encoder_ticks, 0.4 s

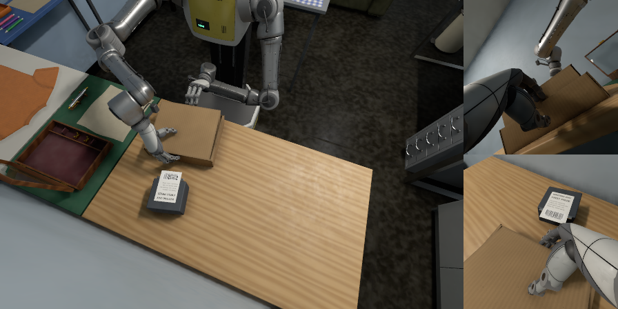R joints 78 28 -63 76 88 -69 55, 702 67 77, -51 34 -79, 85 31 -42, 87, tips 10 -1 134, 25 103 135, 7 103 135, -11 103 131. L joints 24 22 -75 116 -74 -92 80, 500 41 54, 90 13 -42, -42 -6 -91, 39, tips 14 -23 134, 25 -78 135, 7 -79 135, -12 -79 131. Torso joints 581. Base. Camera 996 400 812, -40 -13 -90, -34 94 1
2941,2364,1334,2908,3054,1267,2677,87,10,-1,134,25,103,135,7,103,135,-11,103,131,2321,2300,1200,3370,1203,997,2964,39,14,-23,134,25,-78,135,7,-79,135,-12,-79,131,581,0,0,2048

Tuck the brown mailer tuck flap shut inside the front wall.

2940,2365,1333,2914,3050,1270,2681,85,10,0,134,25,102,135,6,98,136,-11,103,131,2315,2297,1196,3376,1195,993,2958,41,14,-23,134,25,-80,135,7,-79,135,-11,-79,131,581,0,0,2048
